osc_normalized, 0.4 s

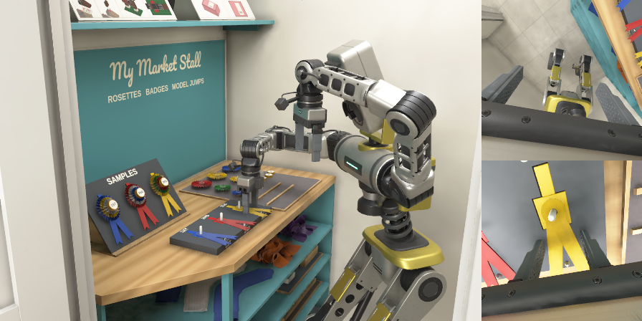R 370 -239 896, 0 0 -100, -67 -74 0, 54. L 313 135 1192, 0 0 -100, 0 -100 0, 110. Base. Camera 789 1346 1533, -23 -93 -27, -97 24 0

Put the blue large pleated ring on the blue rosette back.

[0.002, -0.005, 0.086, 0.000, 0.000, 0.000, -0.70, 0.000, 0.000, 0.000, 0.000, 0.000, 0.000, -1.00, 0.000, 0.000, 0.000]
